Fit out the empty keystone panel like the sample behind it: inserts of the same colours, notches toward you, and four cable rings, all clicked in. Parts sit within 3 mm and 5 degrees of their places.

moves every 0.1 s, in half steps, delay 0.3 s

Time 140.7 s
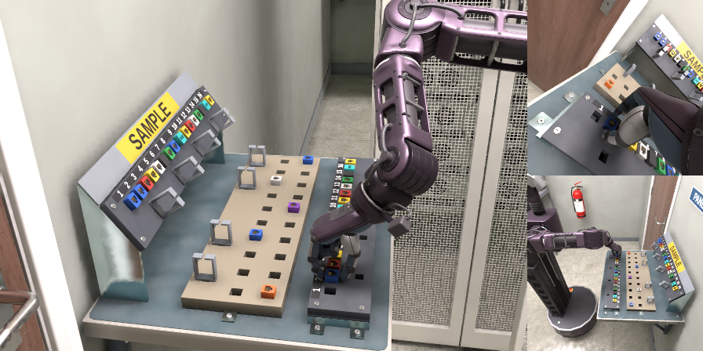C528 R523638429499600500402499518016t513519605i512559606m506537554r492535548l482535544e559564484

R478498504i500499500m499499504l500500501
R482510503m500500502r500500502e498502494
R490518501m500500501l500500501
R496522499m500500501l500500501
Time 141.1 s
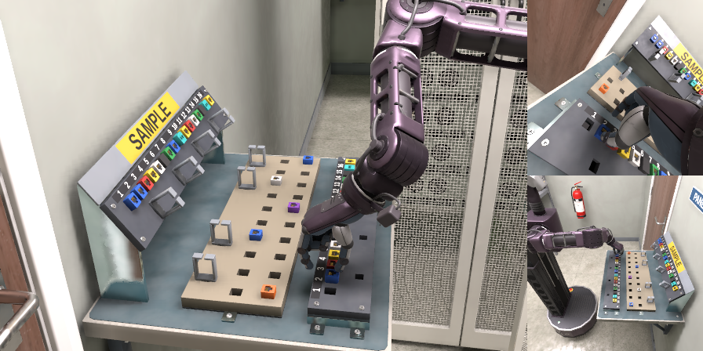C528 R520636430500600500402500519019t513518604i513561606m505537560r492533553l482533547e560562484

R500528500t500503500r500501501l501500501
R500530500l501500502
hold
Rt501503501
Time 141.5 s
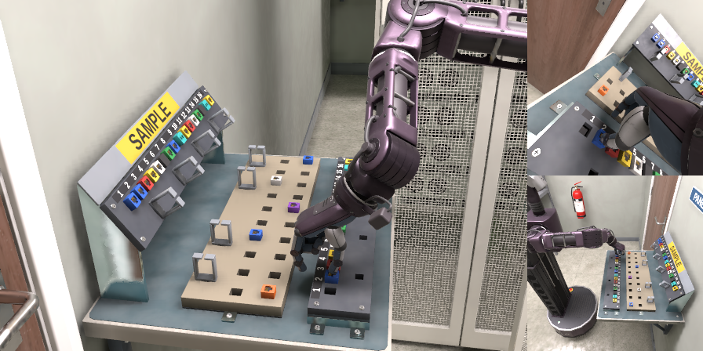C528 R518637430500600499402500519020t512516604i513561606m505537562r492533555l482533548e560562484

Rl500500501
R499526502t502503501
R497512503
R497496503t501500501i500498500
R492490507t500505500i500493499m500500499r500500499l500500499
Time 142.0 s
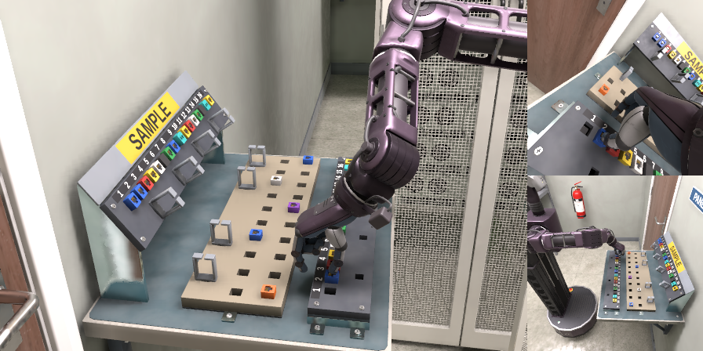C528 R518637430501600499402501519019t511517604i513561606m505536562r492534556l482533550e560563484

R485488515t500503500i500499500m500500501r500499500l500499500
R477490529t500501500l500499500
R469494544m500500501l500500501
R456496558i500501500e511498530
